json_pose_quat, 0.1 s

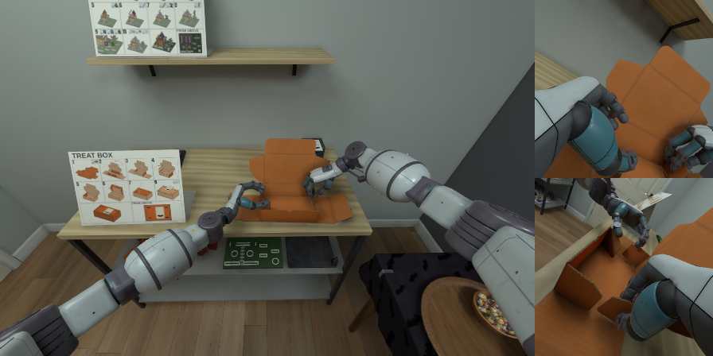R 789 -219 49, 5 13 -99, 5 99 13, 2, tips 21 48 151, 30 71 154, 5 71 155. L 743 9 89, 31 -90 -30, -94 -25 -21, 49, tips 20 -23 153, 30 -93 155, 5 -92 154. Base. Camera 126 -1 707, 76 -1 -65, -1 -100 0
{"right": {"position": [0.789, -0.219, 0.049], "rotation": [0.021, 0.028, 0.997, 0.067], "gripper": 0.002, "thumb": [0.021, 0.048, 0.151], "index": [0.030, 0.071, 0.154], "middle": [0.005, 0.071, 0.155]}, "left": {"position": [0.743, 0.009, 0.089], "rotation": [0.289, 0.599, -0.539, 0.517], "gripper": 0.049, "thumb": [0.020, -0.023, 0.153], "index": [0.030, -0.093, 0.155], "middle": [0.005, -0.092, 0.154]}, "base": [0.000, 0.000, 0.000]}

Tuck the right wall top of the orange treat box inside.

{"right": {"position": [0.784, -0.222, 0.091], "rotation": [0.013, 0.037, 0.998, 0.058], "gripper": 0.023, "thumb": [0.021, 0.034, 0.152], "index": [0.030, 0.082, 0.154], "middle": [0.005, 0.081, 0.154]}, "left": {"position": [0.742, 0.009, 0.075], "rotation": [0.287, 0.601, -0.542, 0.513], "gripper": 0.060, "thumb": [0.003, -0.014, 0.151], "middle": [0.003, -0.094, 0.156]}}
